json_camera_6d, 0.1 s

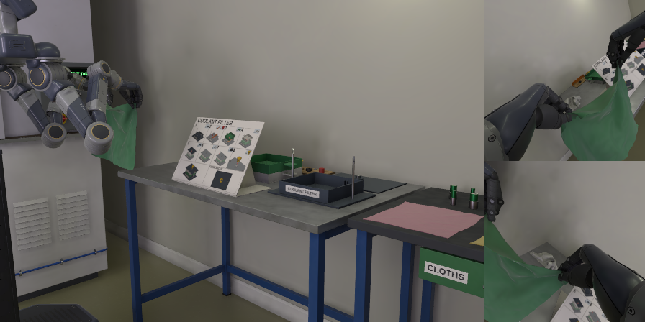R -463 -239 1895, 18 82 55, 50 -56 66, 0, tips 14 44 125, 22 55 127, 6 52 126, -12 47 122, -28 49 109. L -617 -265 2054, 48 87 9, -85 48 -21, 0, tips 15 -40 125, 22 -51 126, 3 -48 126, -12 -47 122, -27 -49 109. Base. Camera 1270, -1 -99 -17
{"right": {"position": [-0.463, -0.239, 1.895], "rotation": [-0.844, -0.157, 0.513, 0.505, -0.555, 0.661], "gripper": 0.000, "thumb": [0.014, 0.044, 0.125], "index": [0.022, 0.055, 0.127], "middle": [0.006, 0.052, 0.126], "ring": [-0.012, 0.047, 0.122], "little": [-0.028, 0.049, 0.109]}, "left": {"position": [-0.617, -0.265, 2.054], "rotation": [0.225, -0.023, -0.974, -0.850, 0.484, -0.208], "gripper": 0.000, "thumb": [0.015, -0.040, 0.125], "index": [0.022, -0.051, 0.126], "middle": [0.003, -0.048, 0.126], "ring": [-0.012, -0.047, 0.122], "little": [-0.027, -0.049, 0.109]}, "base": [0.000, 0.000, 0.000]}

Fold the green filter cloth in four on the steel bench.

{"right": {"position": [-0.458, -0.237, 1.898], "rotation": [-0.844, -0.158, 0.512, 0.506, -0.553, 0.662], "gripper": 0.000, "thumb": [0.022, 0.092, 0.096], "index": [0.019, 0.026, 0.112], "middle": [0.005, 0.037, 0.118], "ring": [-0.012, 0.047, 0.122], "little": [-0.028, 0.049, 0.109]}, "left": {"position": [-0.612, -0.263, 2.056], "rotation": [0.226, -0.023, -0.974, -0.851, 0.482, -0.209], "gripper": 0.000, "thumb": [0.022, -0.087, 0.096], "index": [0.018, -0.024, 0.112], "middle": [0.006, -0.035, 0.117], "ring": [-0.012, -0.048, 0.122], "little": [-0.028, -0.049, 0.109]}, "base": [-0.001, 0.000, 0.000]}
